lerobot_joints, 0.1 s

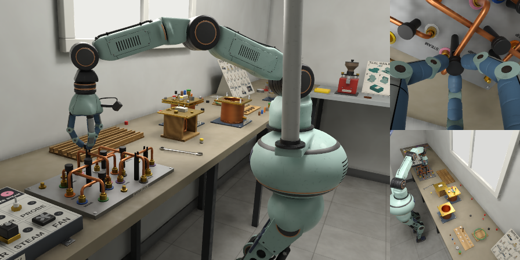R joints -49 58 47 -5 72 -39, 439 516 970, 0 0 -100, 1 100 0, 17, tips 0 -17 146, 15 8 146, -14 8 146. Torso joints 304. Base. Camera -278 1230 1306, 44 -86 -28, -88 -47 5
{"j1.pos": -49.3, "j2.pos": 58.0, "j3.pos": 46.7, "j4.pos": -4.6, "j5.pos": 71.6, "j6.pos": -39.0, "grip.pos": 12, "thumb_x.pos": 0.0, "thumb_y.pos": -16.9, "thumb_z.pos": 145.8, "index_x.pos": 14.8, "index_y.pos": 8.2, "index_z.pos": 146.2, "middle_x.pos": -14.0, "middle_y.pos": 8.1, "middle_z.pos": 145.9, "t1.pos": 303.5, "forward.pos": 0.0, "left.pos": 0.0, "turn_left.pos": 0.0}

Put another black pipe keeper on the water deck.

{"j1.pos": -49.2, "j2.pos": 58.0, "j3.pos": 47.5, "j4.pos": -4.6, "j5.pos": 70.8, "j6.pos": -39.0, "grip.pos": 2, "thumb_x.pos": 0.0, "thumb_y.pos": -12.6, "thumb_z.pos": 144.6, "index_x.pos": 9.4, "index_y.pos": 5.1, "index_z.pos": 143.8, "middle_x.pos": -7.8, "middle_y.pos": 4.6, "middle_z.pos": 143.0, "t1.pos": 303.5, "forward.pos": 0.0, "left.pos": -0.1, "turn_left.pos": 0.0}
